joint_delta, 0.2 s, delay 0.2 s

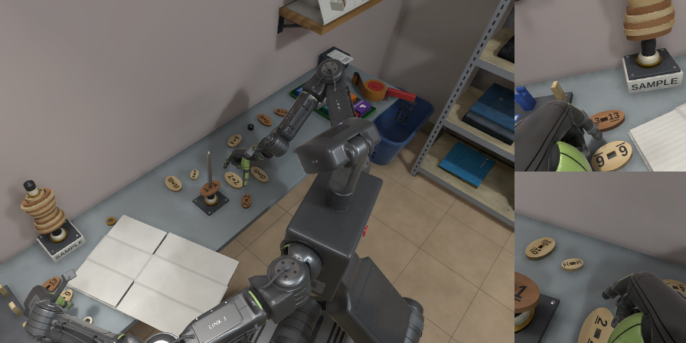R joints -53 128 37 140 37 -56 135, 412 -173 56, 13 36 -92, 94 -34 -1, 66, tips 15 -9 124, 15 101 125, 6 44 73, -10 41 63, -22 40 57. L joints 76 63 -78 56 111 -51 -7, 599 470 47, 3 -37 -93, -100 -6 -1, 33, tips 15 -13 124, 15 -80 126, 7 -43 74, -10 -40 66, -21 -39 59. Torso joints 294. Base. Camera -45 650 1123, 27 -61 -74, -88 -47 6

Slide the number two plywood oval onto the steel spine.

R494485480501476498503503t500497499i500504499m500500501r500500503l501499502 L499500500500500501500499t500501500i500500500m500500500r500500500l500500500 B500500500
